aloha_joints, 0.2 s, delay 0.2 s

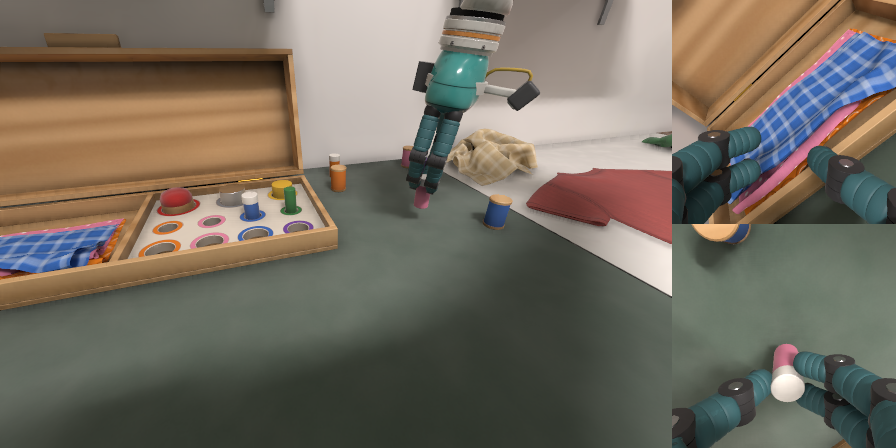R joints 68 81 -49 113 83 -78 -80, 475 -302 67, 10 8 -99, -62 78 0, 12, tips 0 -15 145, 12 14 146, -12 14 147. L joints 15 3 8 139 11 -69 39, 485 243 84, 88 -10 -47, -41 -66 -63, 29, tips 0 24 145, 12 -23 147, -12 -23 147. Torso joints 415. Base. Head -24 30. Camera 183 -37 209, 79 -35 -50, -41 -91 0
[0.255, 0.059, 0.145, 2.432, 0.192, -1.210, 0.683, 0.23, 0.000, 0.024, 0.145, 0.012, -0.023, 0.147, -0.012, -0.023, 0.147, 1.189, 1.421, -0.861, 1.973, 1.452, -1.359, -1.401, 0.10, 0.000, -0.015, 0.145, 0.012, 0.014, 0.146, -0.012, 0.014, 0.147, 0.415, 0.000, 0.000, 0.000, -0.418, 0.524]

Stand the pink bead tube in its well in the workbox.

[0.255, 0.059, 0.145, 2.432, 0.192, -1.210, 0.683, 0.24, 0.000, 0.024, 0.145, 0.012, -0.024, 0.147, -0.012, -0.023, 0.146, 1.265, 1.335, -0.865, 2.007, 1.432, -1.442, -1.298, 0.00, 0.000, -0.010, 0.143, 0.012, 0.010, 0.145, -0.012, 0.010, 0.146, 0.415, 0.000, 0.000, 0.000, -0.418, 0.524]
